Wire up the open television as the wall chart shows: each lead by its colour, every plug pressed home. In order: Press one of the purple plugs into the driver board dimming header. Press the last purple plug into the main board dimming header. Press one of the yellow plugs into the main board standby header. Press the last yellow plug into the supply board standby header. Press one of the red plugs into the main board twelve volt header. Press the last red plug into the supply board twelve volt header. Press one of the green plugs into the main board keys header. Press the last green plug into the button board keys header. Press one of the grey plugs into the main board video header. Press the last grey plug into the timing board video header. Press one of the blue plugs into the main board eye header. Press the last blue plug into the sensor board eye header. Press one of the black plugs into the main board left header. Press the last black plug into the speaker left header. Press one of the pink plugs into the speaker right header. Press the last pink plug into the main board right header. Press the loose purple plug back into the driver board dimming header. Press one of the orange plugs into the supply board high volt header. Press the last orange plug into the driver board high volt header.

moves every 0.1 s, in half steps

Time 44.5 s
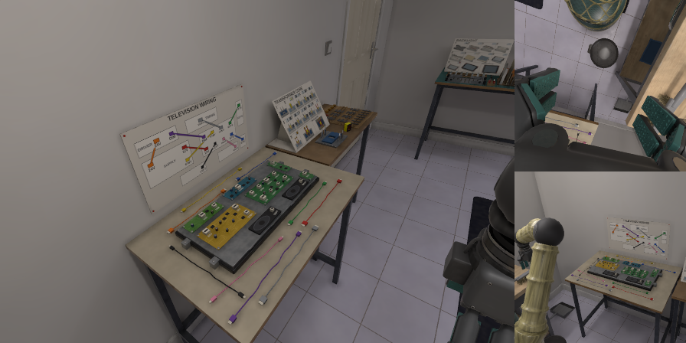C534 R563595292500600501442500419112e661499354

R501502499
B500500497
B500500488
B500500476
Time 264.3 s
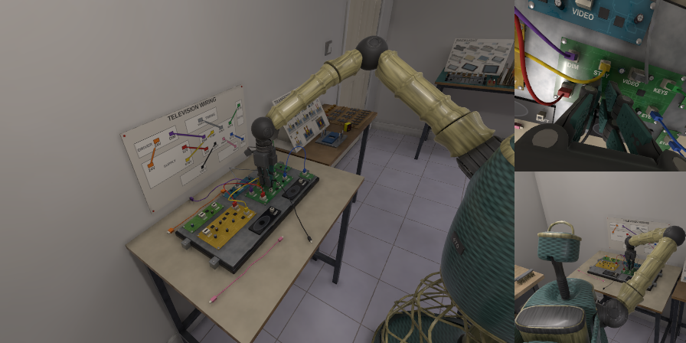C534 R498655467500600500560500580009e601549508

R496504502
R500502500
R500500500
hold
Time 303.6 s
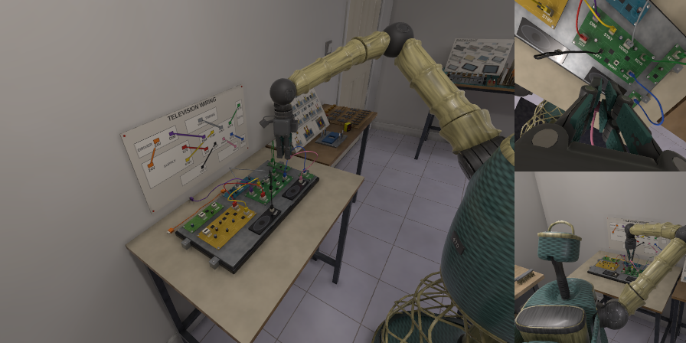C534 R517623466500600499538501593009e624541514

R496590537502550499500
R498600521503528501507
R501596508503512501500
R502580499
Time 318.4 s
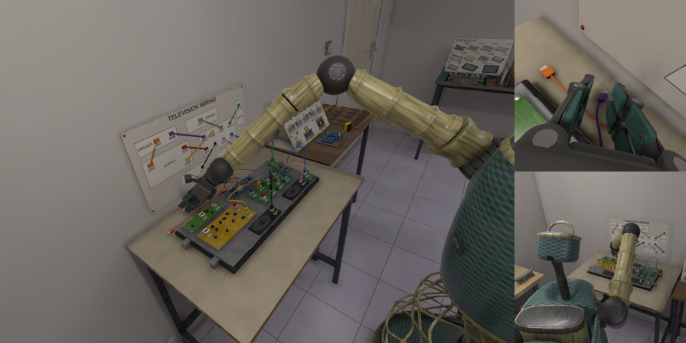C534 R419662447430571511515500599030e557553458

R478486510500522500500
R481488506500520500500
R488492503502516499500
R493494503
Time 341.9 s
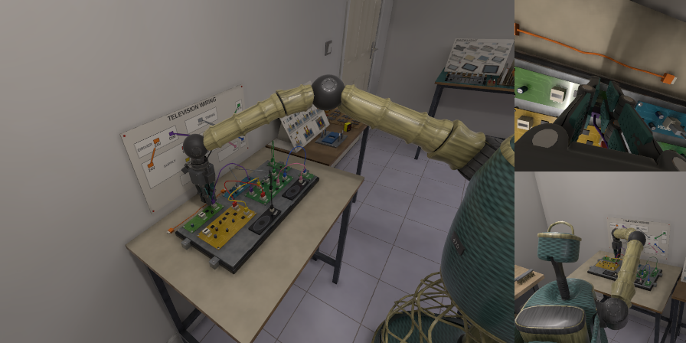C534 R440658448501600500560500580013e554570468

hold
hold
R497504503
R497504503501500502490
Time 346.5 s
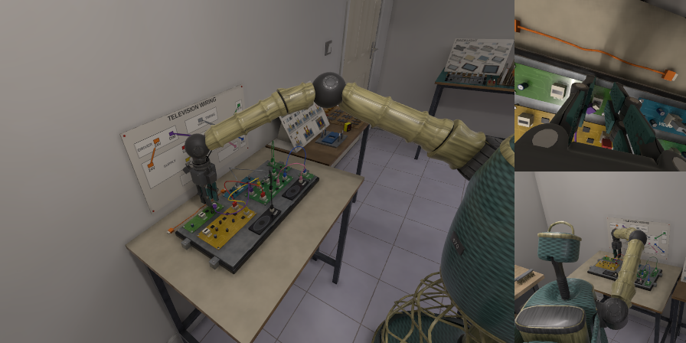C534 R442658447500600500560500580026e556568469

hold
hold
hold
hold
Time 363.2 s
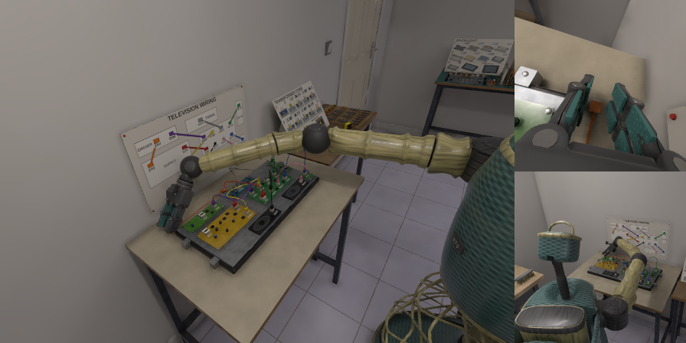C534 R405667422458571443420500560031e548614472

R501520497
R502508499
R500508500
hold
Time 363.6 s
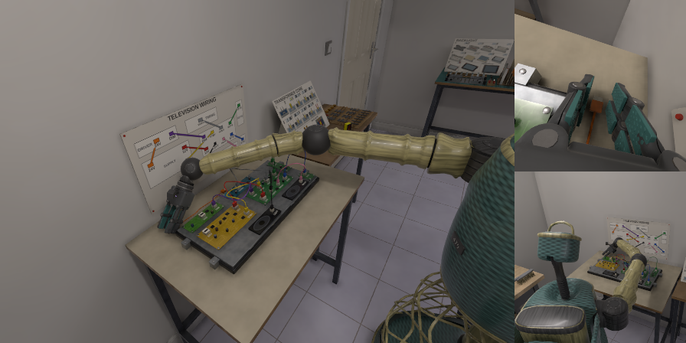C534 R405668422457571443420500560031e548615472

hold
R502504499
R503500501499502498490
R503500501499502498483
hold
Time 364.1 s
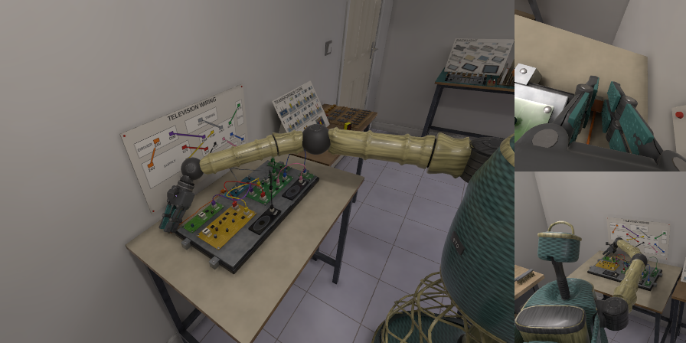C534 R406668422457571443420500560017e549615473

hold
R500498500
R500486500
R500470500500500500490
R502444499
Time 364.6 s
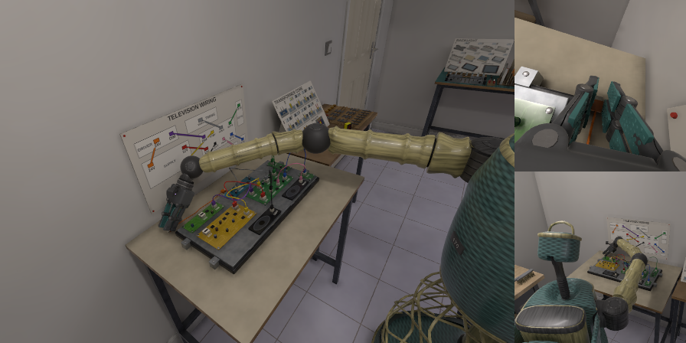C534 R406665422458571443420500560017e549613473

R504422500e509450509
R505402502
R508388503
R511386504
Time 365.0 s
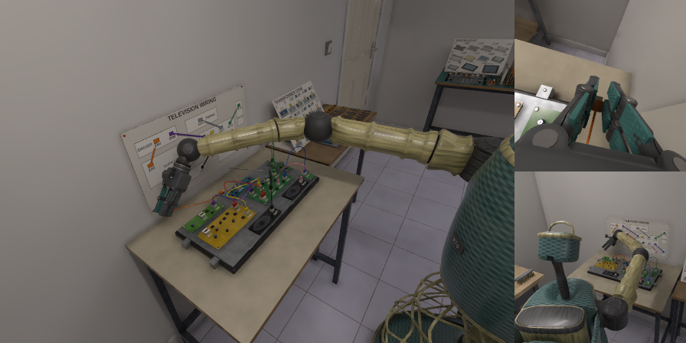C534 R407645423457571444420500560017e550602475

R511384504
R510384502503500497500
R511386500508500494500
R511388495515504489500
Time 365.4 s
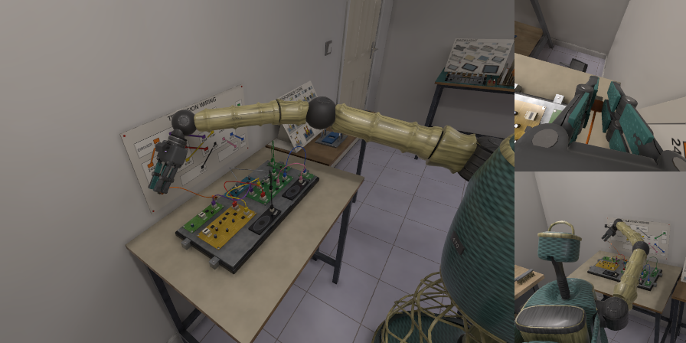C534 R409623424458572445420500561017e552588474

R513386494521512482500
R519388483523524479500e501396434
R529392472525538478500
R544406461523548477500
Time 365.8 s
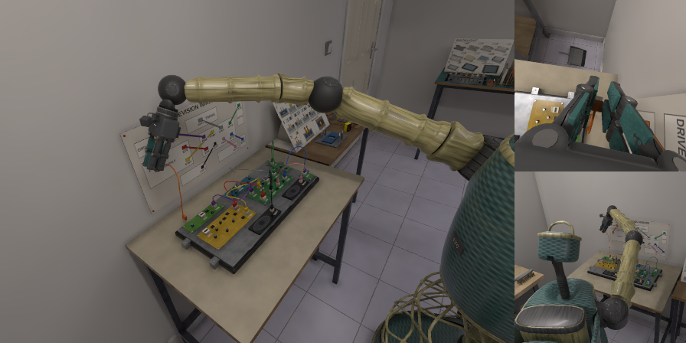C534 R414596421463586465432501574017e553567462

R558426453519556474500
R572458444518558470500
R585480436514560468500
R595496432510560467500
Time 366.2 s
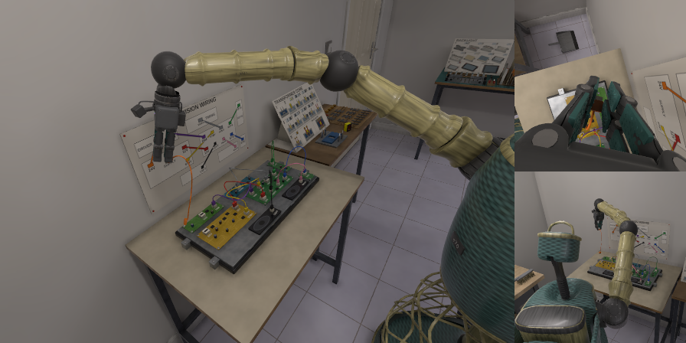C534 R427586411470595488464500593017e559547453

R601502436507558466500
R599506443503558466500
R596508449499558468500e521462478
R593514459496558476500
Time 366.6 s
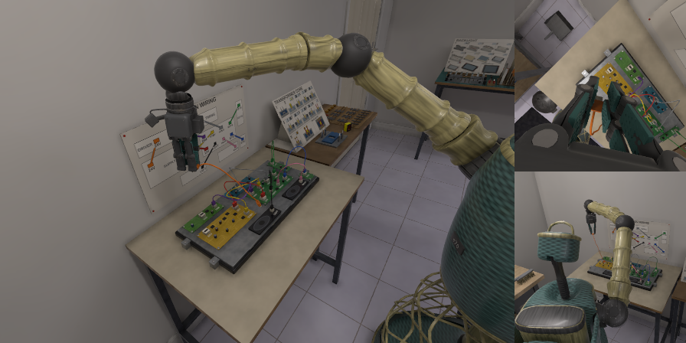C534 R451586397493600501514500599017e564537447

R590522467495558485500
R583548474496554491500
R574576474498546495500
R559598474499534498500
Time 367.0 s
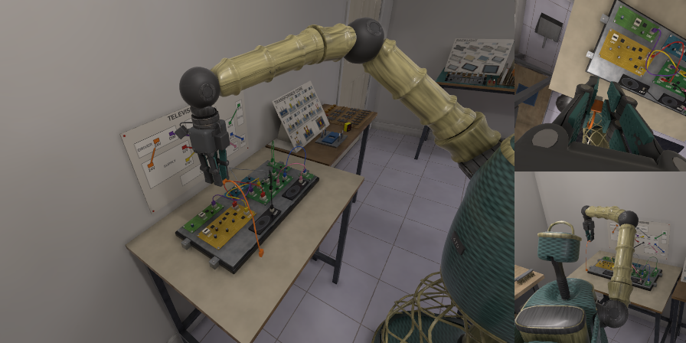C534 R469597390500600500552500586017e572529452

R543606479499522498500
R512596497499510498500
R477582517
R435570546
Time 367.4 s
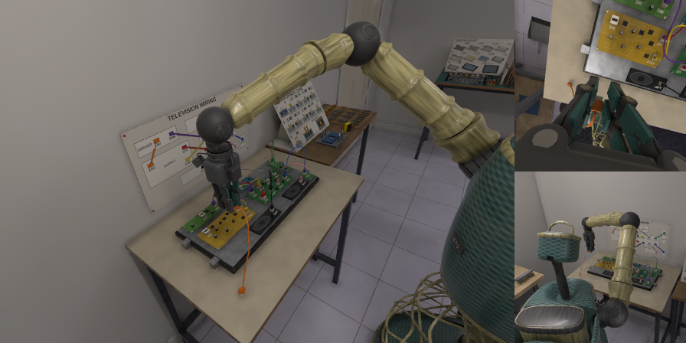C534 R473615389500600500560500580017e569533454

R408572569
R408592569e447576499
R423612558501500502507
R453608536
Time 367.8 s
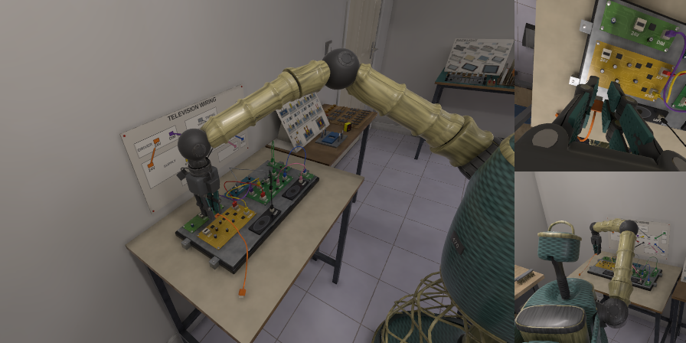C534 R453637404502600499560500580017e557550454

R479594516
R493564505
R500538500
R502514499
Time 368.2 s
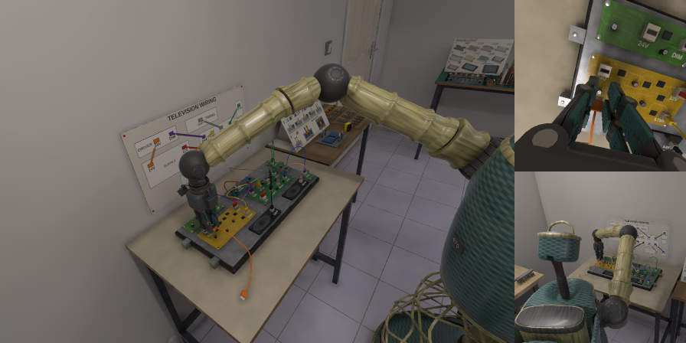C534 R450652406500600500560500580017e553558455

hold
hold
hold
hold
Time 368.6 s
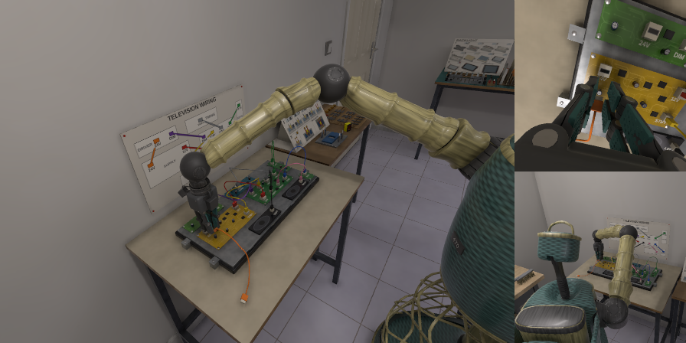C534 R450653406500600500560500580017e553558455

R492510506
R481522513
R478528514
R480524513
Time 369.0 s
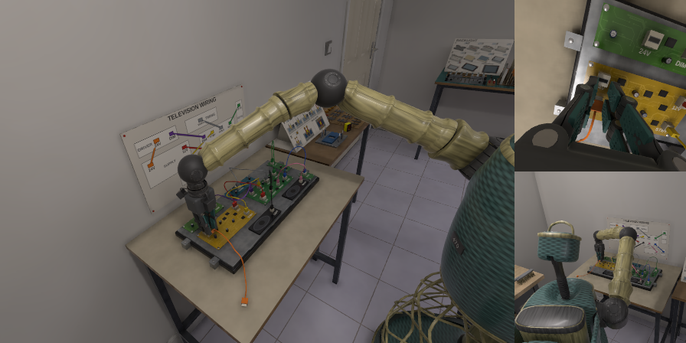C534 R447656408501600500560500580017e551562454

R488516507
R493510505
R492502506
R490496507
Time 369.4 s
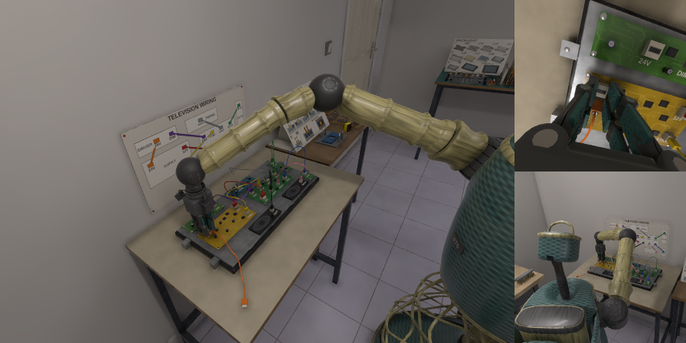C534 R444659410500600500560500580017e550565454

R492492506
R490492507
R490494507
R492498506
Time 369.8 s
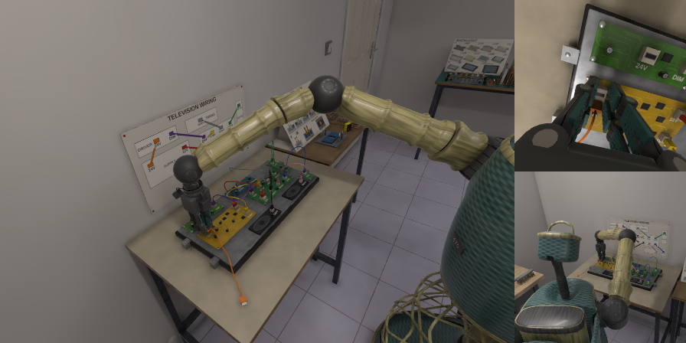C534 R442658411501600500560500580018e549566453

hold
R497500503
hold
hold
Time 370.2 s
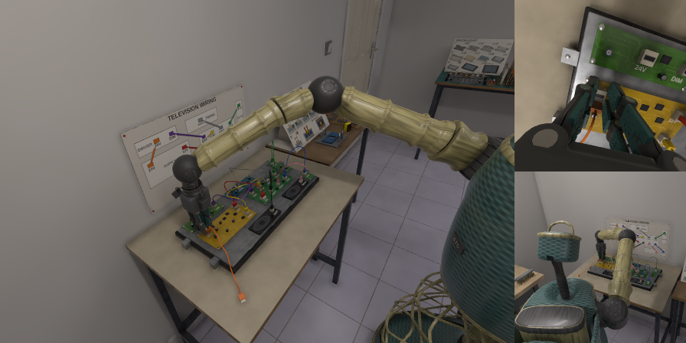C534 R442658411501600499560500580017e549567453

hold
hold
R495500504
R492498506501500502490
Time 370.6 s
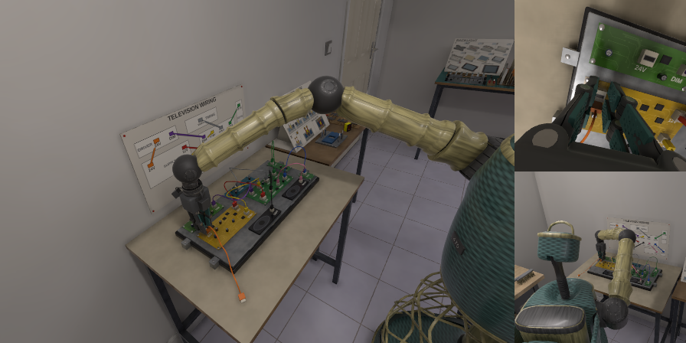C534 R442658411501600499560500580018e549567453

R493490505
R497482503
R492480508
R491490509
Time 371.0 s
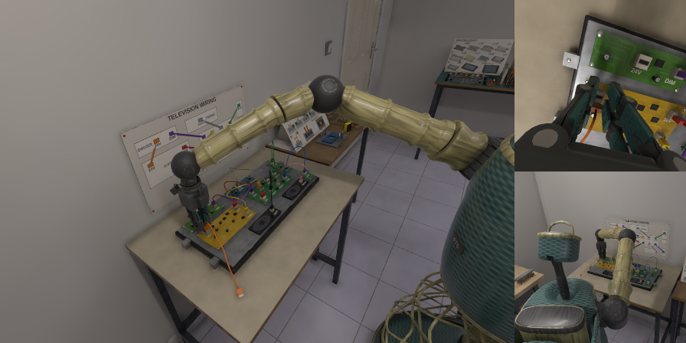C534 R441655412500600500560500580017e549566453

R492504506
R495506504
hold
R500498500
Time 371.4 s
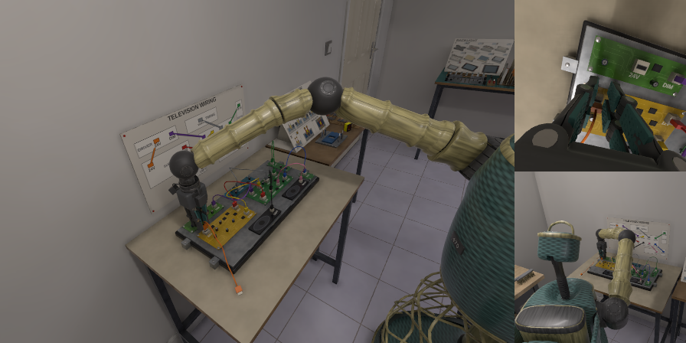C534 R439655414500600500560500580017e549567453

hold
hold
R499508498504500498500
R499516498505500496500
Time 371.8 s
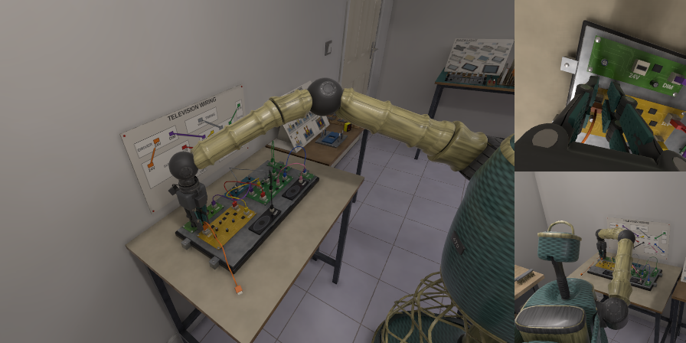C534 R439656413501600501560498580017e548568452

R500520500498500501500
R503522501492500506500
R503522501
R502522499504500498500
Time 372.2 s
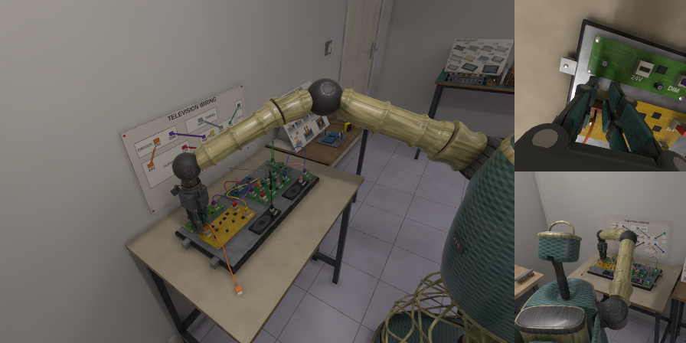C534 R439658414499600497560503580017e549569455

hold
hold
hold
R499506498
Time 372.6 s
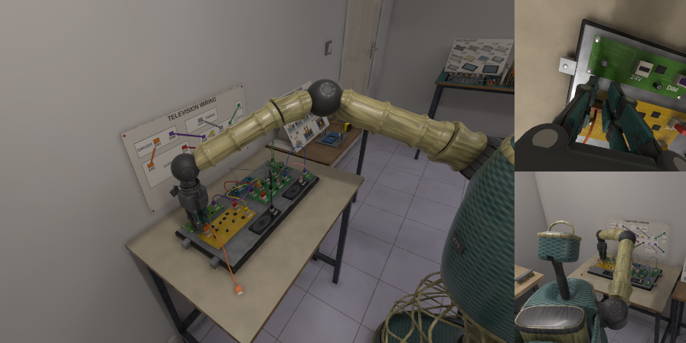C534 R439658414500600499560501580017e548569453

R499500498
R501498497
hold
hold
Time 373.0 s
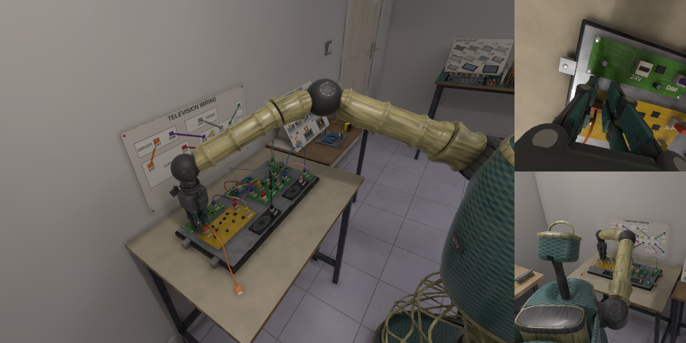C534 R439658414500600500560500580017e548568453

R500498500499500498510
hold
R500498500500500500500
hold
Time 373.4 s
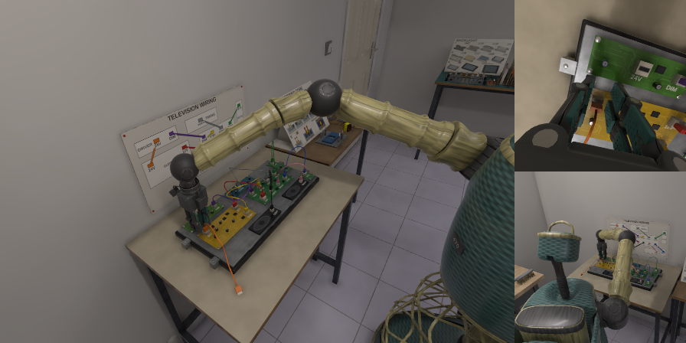C534 R439658414500600500560500580027e548569453

R502490499
R502476499
R500448496500494500513
R501418488500482500500e510464489
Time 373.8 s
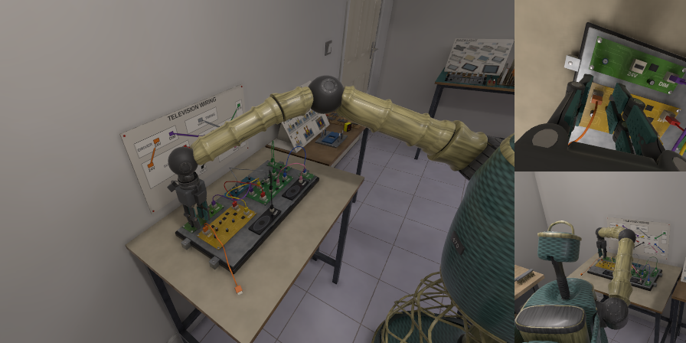C534 R439650413500600500557500582040e549566453

R505408476500462500500e512462488
R509418461500440500500e509472490
R516446452500422500500e504484494
R522474440499412498500e502494495
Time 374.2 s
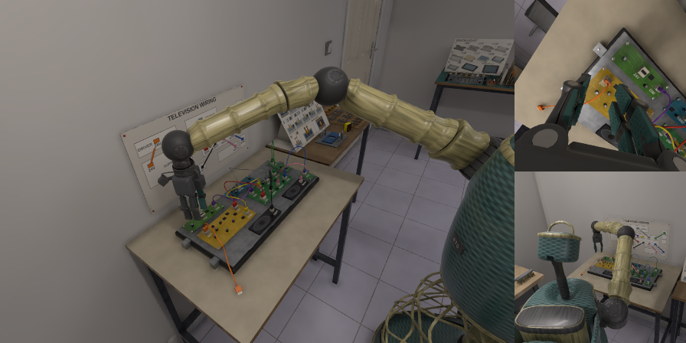C534 R442635404500600500511500599040e551559451

R528492435499410498500
R532498433500408500500
R535500436498408501500
R538500437497408499500
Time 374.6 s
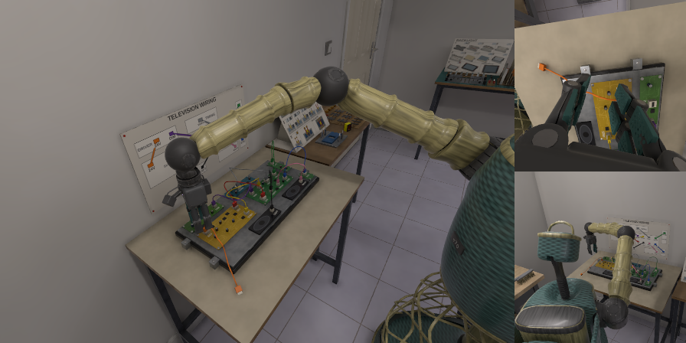C534 R449634390500600500444500583040e551559451

R541500438499408498500
R545500439499408498500
R547500442497408499500
R548500446498408501500
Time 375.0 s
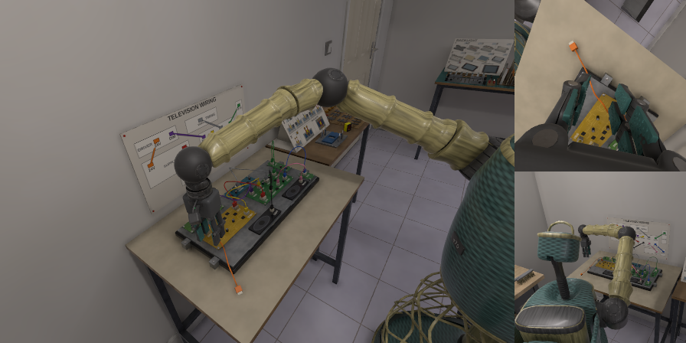C534 R459634377500600500404500527040e551561453

R548500450500410500500e501504506
R549498452499408498500e501504506
R547498457494416496500
R542500462486428493500
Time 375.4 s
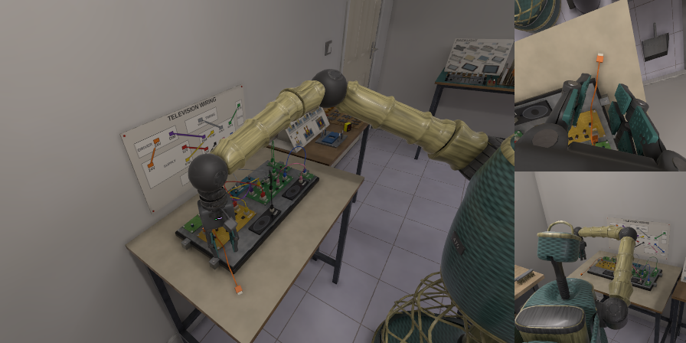C534 R470634367501600498408500462040e551562455

R537512464473448488500
R530528463462472478500
R521548469454488470500
R516572476451496467500
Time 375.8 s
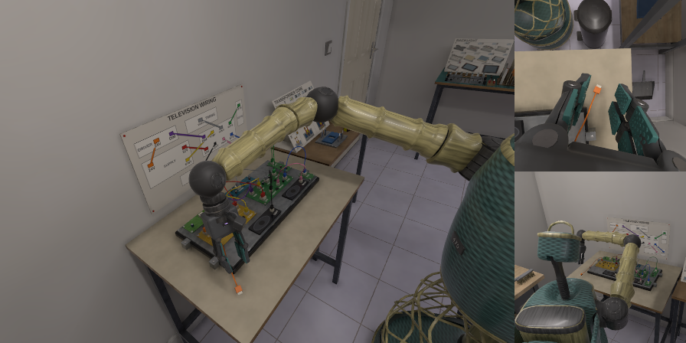C534 R476641359520594471418500443040e549577462

R510582487452500466500
R503580497453502468500
R498564501460502474500
R497546503472502482500
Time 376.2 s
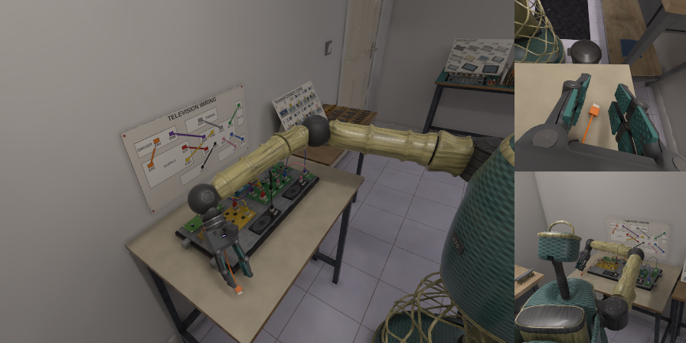C534 R476655359537577447418500443040e547604468

R499524503484502489500
hold
R500502500499502498500
hold
